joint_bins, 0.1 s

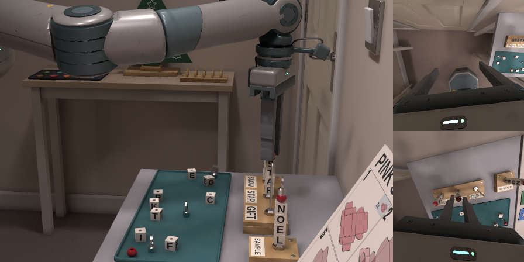R joints 81 47 -73 68 -100 97 -130, 714 -450 119, 0 0 -100, -51 -86 0, 26. L joints 109 7 -94 63 108 -97 57, 691 -3 314, 0 0 -100, 0 -100 0, 128. Torso joints 651. Camera 485 -1440 468, 8 95 -29, 100 -9 0

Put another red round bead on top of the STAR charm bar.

128 128 128 128 128 128 128 52 128 128 128 128 128 128 128 255 128
